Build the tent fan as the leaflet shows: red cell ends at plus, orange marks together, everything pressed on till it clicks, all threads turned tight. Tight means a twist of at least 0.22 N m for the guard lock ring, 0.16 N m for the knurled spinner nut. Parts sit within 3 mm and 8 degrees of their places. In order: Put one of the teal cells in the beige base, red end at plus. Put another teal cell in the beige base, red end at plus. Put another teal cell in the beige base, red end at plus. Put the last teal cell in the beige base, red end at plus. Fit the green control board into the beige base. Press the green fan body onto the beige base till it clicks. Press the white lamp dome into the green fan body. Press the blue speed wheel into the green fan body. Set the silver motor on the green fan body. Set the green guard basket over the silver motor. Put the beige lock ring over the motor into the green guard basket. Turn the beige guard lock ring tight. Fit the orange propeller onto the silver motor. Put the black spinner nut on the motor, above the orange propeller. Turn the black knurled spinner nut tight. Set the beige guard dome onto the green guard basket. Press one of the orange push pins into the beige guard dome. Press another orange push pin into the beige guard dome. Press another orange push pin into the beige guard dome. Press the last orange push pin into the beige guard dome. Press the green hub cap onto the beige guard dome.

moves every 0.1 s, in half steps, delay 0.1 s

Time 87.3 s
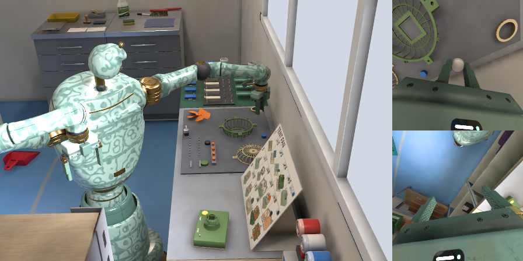C530 R399707549500600500572500570110e330667534 L572753733501600500567499574029e500696738

L461478412498538502500e490502512
L461484410498538502500e495500505
L461488410500538502500e502498498
L462492408500538502500e508500491
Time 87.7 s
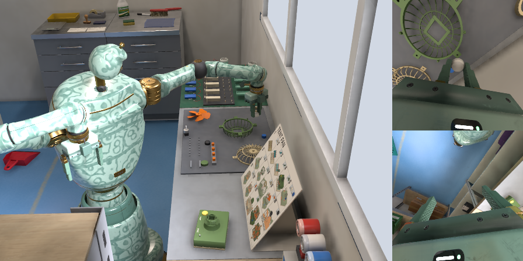C530 R399707549500600500572500570110e330667534 L565748714501600500585499553029e497695741

L462494408500538502500e512502490
L459496409500538502500
L460498407498538502500
L461500410498538502500
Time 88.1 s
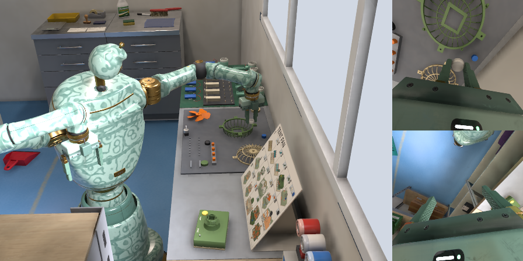C530 R399707549500600500572500570110e330667534 L556746695501600501596499527029e499696739

L463500410500538502500
L463500412500536502500
L461500412500536500500
L461500410500538500500
